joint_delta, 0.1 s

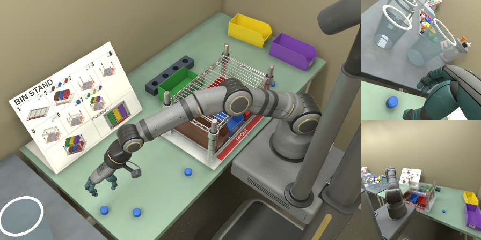R joints -50 57 15 52 -14 36 1, 391 553 115, -1 -1 -100, 48 88 -2, 42, tips 13 12 104, 17 66 105, 4 67 105. Torso joints 580. Base. Camera -201 884 1146, 44 -51 -74, -75 -66 1

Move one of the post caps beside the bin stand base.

R470578475438488472530499t500500500i500500500m500500500
